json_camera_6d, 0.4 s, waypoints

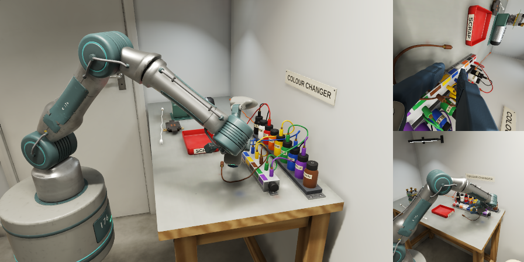R 126 60 919, 16 20 97, 12 -98 18, 30. Base. Camera 506, -4 -92 -39
{"arm": {"position": [0.126, 0.060, 0.919], "rotation": [-0.981, -0.083, 0.175, 0.115, -0.976, 0.184], "gripper": 0.030}, "base": [0.000, 0.000, 0.000]}

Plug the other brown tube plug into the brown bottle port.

{"arm": {"position": [0.108, 0.062, 0.944], "rotation": [-0.871, 0.369, -0.323, -0.478, -0.787, 0.390], "gripper": 0.030}, "base": [0.000, -0.001, 0.000]}
